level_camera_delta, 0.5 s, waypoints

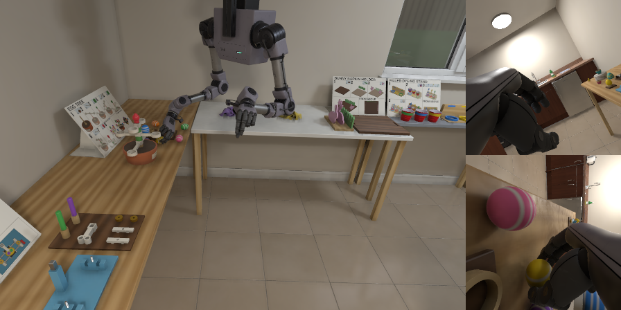R -384 701 1427, -63 71 -32, 45 0 -89, 37, tips 15 19 124, 23 71 126, 5 71 125, -12 42 57, -27 38 53. L 39 438 973, -16 77 -62, -5 62 78, 41, tips 15 -19 124, 23 -75 126, 5 -74 125, -11 -40 66, -27 -38 59. Base. Camera 733, 2 48 88, 100 -4 0

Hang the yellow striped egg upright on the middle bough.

R504464502500500500485t501515497i499493499m500492497r500501499l500502498 L500500500500500500501t500500500i500499500m500499500r500500500l500500500 B500500500
